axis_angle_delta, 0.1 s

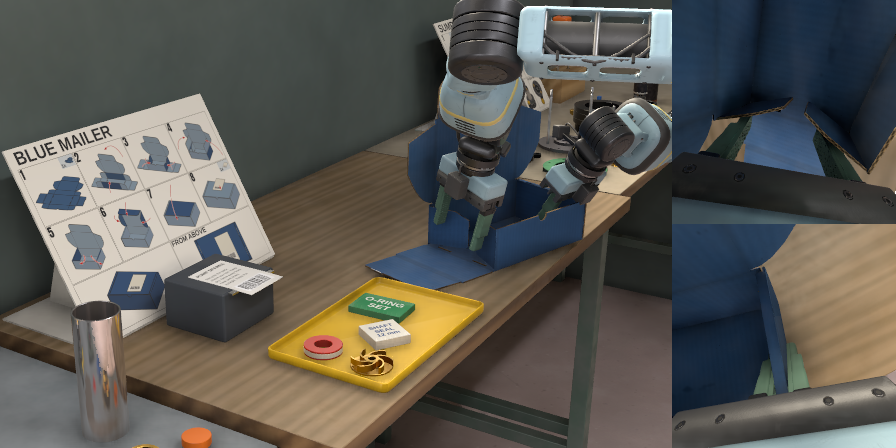R 432 -104 805, 51 -16 -85, -30 -95 -1, 9. L 506 116 831, 24 -9 -97, -92 30 -26, 78. Base. Camera -187 1602 1436, 50 -79 -34, -85 -53 0

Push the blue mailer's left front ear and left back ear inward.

right position: 0.5 -0.6 1.4; rotation: -0.82 0.02 0.57 4.4; gripper: 0.0
left position: -0.5 -0.1 -0.1; rotation: -0.66 0.25 0.71 3.5; gripper: 7.8
base: 0.0 0.0 0.0
